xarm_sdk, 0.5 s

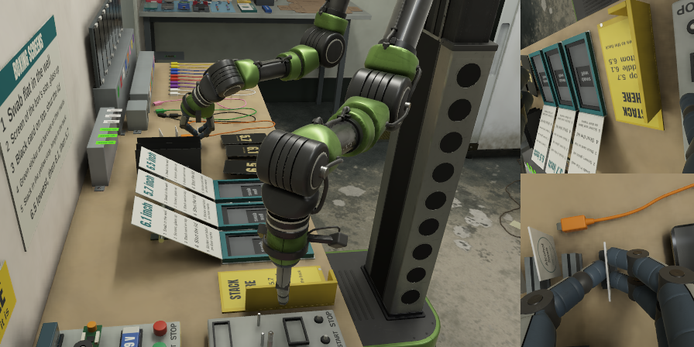R 542 -92 847, 0 -47 -88, -100 1 0, 0, tips 0 -8 145, 12 7 146, -12 7 146. L 416 585 942, -24 -60 -77, 29 71 -64, 126, tips 0 75 145, 12 -74 147, -12 -74 147. Base. Camera 590 1213 1463, -15 -85 -50, -99 15 5
right.set_servo_cartesian([542.3, -92.1, 847.1, -180.0, -27.9, -90.6])
right.set_gripper_position(0)
right.move_thumb(0.0, -7.5, 144.8)
right.move_index(11.5, 7.0, 146.3)
right.move_middle(-11.5, 7.0, 146.4)
left.set_servo_cartesian([416.3, 585.1, 942.2, -140.1, 0.1, 158.1])
left.set_gripper_position(850)
left.move_thumb(0.0, 75.2, 145.4)
left.move_index(11.5, -74.1, 146.5)
left.move_middle(-11.5, -74.1, 146.5)
base.move(0.0, 0.0, 0.0)

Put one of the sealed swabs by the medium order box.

right.set_servo_cartesian([542.3, -91.7, 864.1, -179.9, -27.9, -90.6])
right.move_thumb(0.0, -0.7, 141.7)
right.move_index(11.5, 1.8, 144.1)
right.move_middle(-11.5, 0.8, 143.7)
left.set_servo_cartesian([416.3, 585.2, 942.1, -140.1, 0.2, 158.1])
